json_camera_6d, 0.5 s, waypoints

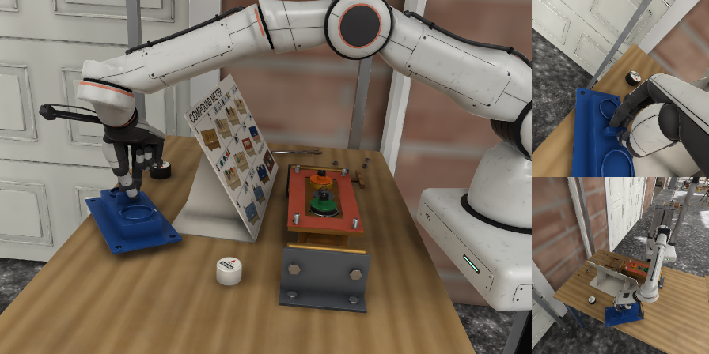R -298 29 989, -5 91 41, -1 -41 91, 2, tips 7 60 173, 32 77 176, 10 89 179, -14 61 79, -31 60 72. Base. Camera 516, 6 -91 -40
{"arm": {"position": [-0.298, 0.029, 0.989], "rotation": [-0.999, -0.042, -0.032, -0.012, -0.406, 0.914], "gripper": 0.002, "thumb": [0.007, 0.060, 0.173], "index": [0.032, 0.077, 0.176], "middle": [0.010, 0.089, 0.179], "ring": [-0.014, 0.061, 0.079], "little": [-0.031, 0.060, 0.072]}, "base": [0.000, 0.000, 0.000]}

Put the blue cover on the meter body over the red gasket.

{"arm": {"position": [-0.297, 0.027, 0.987], "rotation": [-0.990, -0.004, -0.140, -0.126, -0.404, 0.906], "gripper": 0.000, "thumb": [0.025, 0.090, 0.161], "index": [0.030, 0.065, 0.171], "middle": [0.008, 0.066, 0.169], "ring": [-0.015, 0.061, 0.079], "little": [-0.031, 0.059, 0.073]}, "base": [0.000, 0.000, 0.000]}
